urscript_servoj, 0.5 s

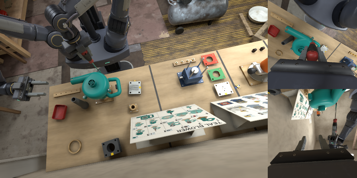R joints 52 22 27 105 54 83 -129, 405 -196 336, 18 98 -7, -98 18 -1, 45. L joints -22 15 32 102 -19 84 84, 277 26 342, 0 0 -100, -40 92 0, 32. Torso joints 526. Base. Camera 714 242 888, -36 -3 -93, 19 98 -10
servoj([0.9142, 0.3927, 0.4752, 1.8400, 0.9399, 1.4553, -2.2489]) # right
rq_move(150) # right
servoj([-0.3896, 0.2620, 0.5619, 1.7774, -0.3362, 1.4619, 1.4580]) # left
rq_move(181) # left
set_torso([0.526])
set_base([0.000, 0.000, 0.0000])

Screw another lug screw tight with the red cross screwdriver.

servoj([0.9141, 0.3921, 0.4753, 1.8397, 0.9401, 1.4557, -2.2481]) # right
servoj([-0.2896, 0.2702, 0.6816, 1.7924, -0.3599, 1.4627, 0.3497]) # left
rq_move(191) # left
set_base([0.000, 0.000, 0.0004])
